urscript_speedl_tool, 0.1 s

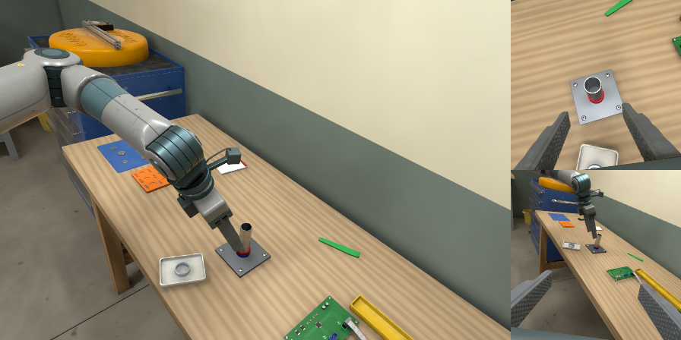R 84 369 -105, -8 34 94, 99 -9 12, 128. L -9 515 489, 35 91 23, 54 0 -84, 78. Camera 1422, 6 57 82, 99 -11 0

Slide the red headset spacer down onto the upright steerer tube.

speedl(in_tool([0.000, 0.000, 0.000, 0.00, 0.00, 0.00]), a=5) # right
rq_move(0) # right
speedl(in_tool([-0.005, 0.002, -0.097, 0.00, 0.51, 0.02]), a=5) # left
rq_move(100) # left
